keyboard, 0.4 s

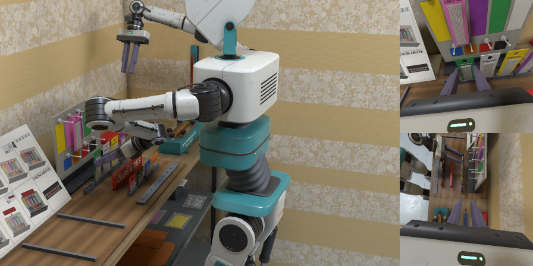R -295 457 2001, -16 91 -38, -92 0 39, 26. L -356 720 1669, -83 50 26, 30 0 96, 41. Base. Camera 1623, 0 34 94, 100 -1 0

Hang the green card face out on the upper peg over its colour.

L> r39 x2
